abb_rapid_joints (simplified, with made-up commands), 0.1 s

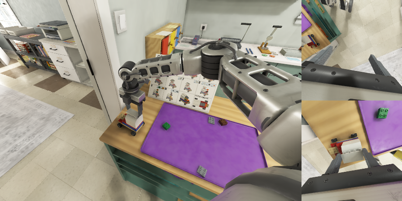R joints 89 25 -105 78 -87 75 110, 512 -121 140, 0 0 -100, -84 -55 0, 63. L joints 132 64 -102 109 -64 108 -132, 359 291 422, 0 0 -100, 0 100 0, 110. Torso joints 461. Base. Head -24 42. Camera 116 -34 561, 68 -30 -67, -41 -91 0
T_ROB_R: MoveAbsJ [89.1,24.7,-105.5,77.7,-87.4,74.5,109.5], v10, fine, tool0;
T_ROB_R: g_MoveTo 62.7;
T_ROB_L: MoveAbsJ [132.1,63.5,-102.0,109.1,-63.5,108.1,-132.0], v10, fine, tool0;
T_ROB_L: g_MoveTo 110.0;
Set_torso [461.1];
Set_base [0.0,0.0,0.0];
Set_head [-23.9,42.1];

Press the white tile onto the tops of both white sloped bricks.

T_ROB_R: MoveAbsJ [88.8,25.4,-105.5,78.3,-87.7,73.8,109.0], v30, fine, tool0;
T_ROB_R: g_MoveTo 52.7;
Set_base [0.1,0.0,0.0];
